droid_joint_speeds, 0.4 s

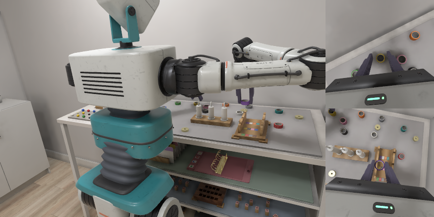R joints 91 74 -82 127 -103 81 -131, 457 -303 155, 42 3 -91, 7 -100 0, 37. L joints 88 6 -101 46 -98 54 -149, 725 46 56, 48 -13 -87, -26 -97 0, 54. Torso joints 359. Base. Camera -515 -503 476, 79 52 -33, 52 -85 -9

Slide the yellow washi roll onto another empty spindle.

[-0.02, -0.67, 0.03, -0.26, -0.05, 0.05, 0.04, 0.74, 0.00, 0.00, 0.00, 0.00, 0.00, 0.00, 0.00, 0.58, 0.000, 0.000, 0.000, 0.000]
